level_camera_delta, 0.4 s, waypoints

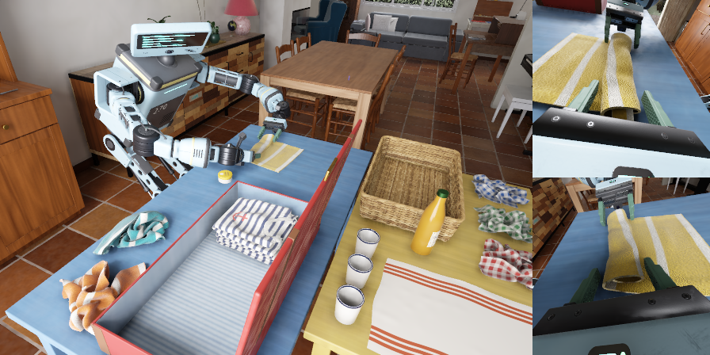R -43 717 1308, 39 41 83, 92 -9 -38, 78. L 35 716 1482, -40 41 -82, -87 10 48, 76. Base. Camera 740, 2 54 84, 100 -4 0

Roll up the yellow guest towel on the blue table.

R500500500500500500494 L500499500500500500494
